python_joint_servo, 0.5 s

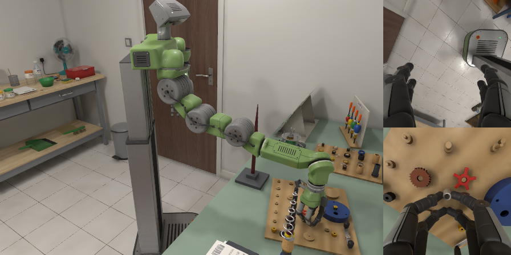R joints 31 48 22 15 32 -103 -27, 593 -506 33, 0 0 -100, 88 47 0, 11, tips 18 -13 146, 18 14 146, -18 5 146, -18 -7 146. L joints 99 -59 95 78 117 152 107, 37 471 124, 0 0 -100, 0 -100 0, 126, tips 18 74 147, 18 -74 147, -18 -74 147, -18 74 147. Torso joints 697. Base. Camera 155 -1348 820, -1 91 -41, 100 0 -3
right.servo_j([0.540, 0.837, 0.382, 0.270, 0.556, -1.791, -0.467])
right.gripper.move(0.011)
right.move_thumb(0.018, -0.013, 0.146)
right.move_index(0.018, 0.014, 0.146)
right.move_middle(-0.018, 0.005, 0.146)
right.move_ring(-0.018, -0.007, 0.146)
left.servo_j([1.733, -1.026, 1.665, 1.355, 2.035, 2.650, 1.874])
left.gripper.move(0.126)
left.move_thumb(0.018, 0.074, 0.147)
left.move_index(0.018, -0.074, 0.147)
left.move_middle(-0.018, -0.074, 0.147)
left.move_ring(-0.018, 0.074, 0.147)
torso.move(0.697)
base.move(0.000, 0.000, 0.000)

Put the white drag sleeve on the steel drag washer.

right.servo_j([0.546, 0.549, 0.787, 0.323, 0.684, -2.032, -0.499])
right.gripper.move(0.000)
right.move_thumb(0.018, -0.005, 0.143)
right.move_index(0.018, 0.002, 0.141)
right.move_middle(-0.018, -0.007, 0.140)
right.move_ring(-0.018, 0.004, 0.141)
left.servo_j([1.735, -1.025, 1.666, 1.352, 2.036, 2.650, 1.872])
